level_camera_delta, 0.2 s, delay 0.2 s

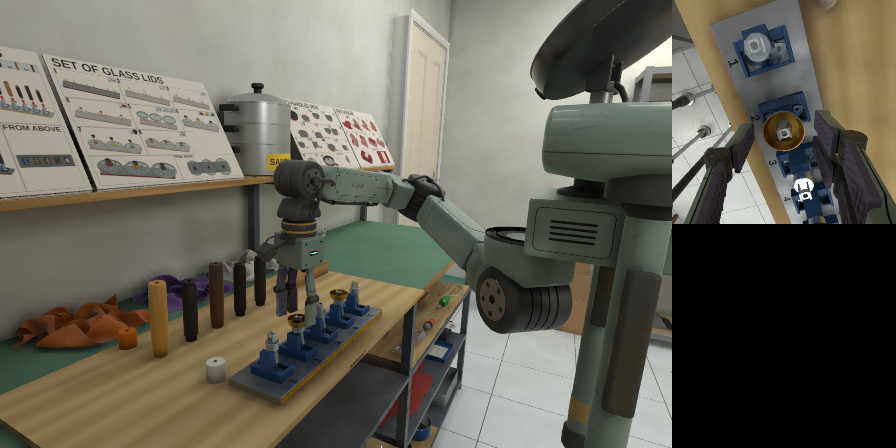R -62 309 717, 0 100 0, -69 0 72, 57. Base. Camera 427, 1 19 98, 100 -3 0

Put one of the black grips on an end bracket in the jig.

R438459521500500500500 B500500500
